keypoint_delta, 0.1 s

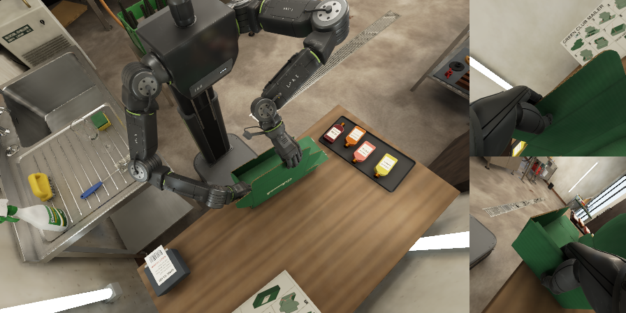R -66 919 258, 3 100 -6, 78 2 62, 15, tips 14 38 101, 17 67 107, 4 64 105, -10 70 102, -23 71 92. L 101 684 293, 12 98 -14, -61 18 77, 0, tips 13 -45 100, 17 -54 104, 4 -56 105, -11 -58 102, -23 -65 92. Base. Camera 945, -9 90 43, 99 10 0

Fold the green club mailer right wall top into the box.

R500497499512500509490500491t500521491i500488497m500485496r500496500l499496500 L500503499498501501498501502t503486493i500507498m500513494r501504498l500500500 B500500500
